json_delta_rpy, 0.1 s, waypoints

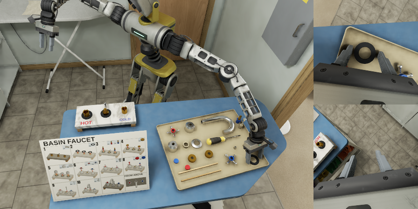R 498 -318 297, 46 12 -88, 24 -97 0, 52. L 174 838 19, 17 35 -92, 89 -45 0, 68. Base. Camera 922 748 1040, -52 -38 -76, -63 77 5

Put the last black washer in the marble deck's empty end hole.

{"right": {"position": {"x": 0.1, "y": -0.2, "z": 0.3}, "rotation": {"roll": 0.0, "pitch": 0.0, "yaw": 0.5}}, "left": {"position": {"x": -0.2, "y": 0.0, "z": 0.3}, "rotation": {"roll": -0.5, "pitch": 0.1, "yaw": -0.7}}}
